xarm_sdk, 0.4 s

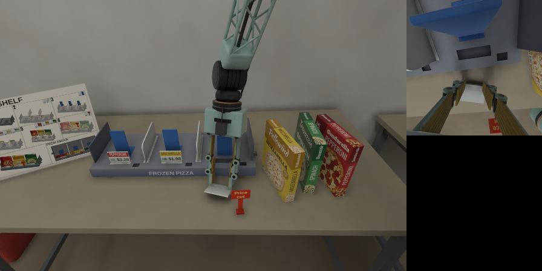R 512 -430 45, 8 29 -95, -97 26 0, 54. Base. Camera 494 153 625, 10 -82 -57, -100 -8 -6
arm.set_servo_cartesian([511.8, -429.8, 45.1, 179.9, 17.7, -104.9])
arm.set_gripper_position(262)
base.move(0.0, 0.0, 0.0)

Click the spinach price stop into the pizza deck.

arm.set_servo_cartesian([508.3, -442.2, 34.3, 179.9, 17.4, -105.0])
base.move(-0.2, 0.0, 0.0)
